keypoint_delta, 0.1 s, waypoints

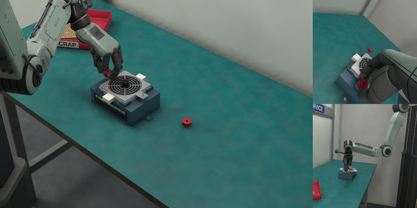R -150 893 1265, 0 100 0, 86 0 -50, 21, tips 19 36 148, 31 76 150, 9 76 150, -13 51 67. Base. Camera 992, 1 63 78, 100 -1 0

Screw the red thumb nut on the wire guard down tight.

R500500500495500499506500501t500499500i500501500m500502500r500500501 B500500500
